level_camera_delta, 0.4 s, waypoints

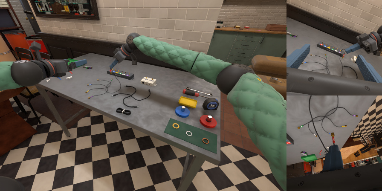R -195 291 712, -71 70 7, -18 -9 -98, 0. L -339 211 573, 30 14 94, 95 -10 -29, 110. Camera 463, 0 59 81, 100 0 0

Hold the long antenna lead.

L500500500500500500500
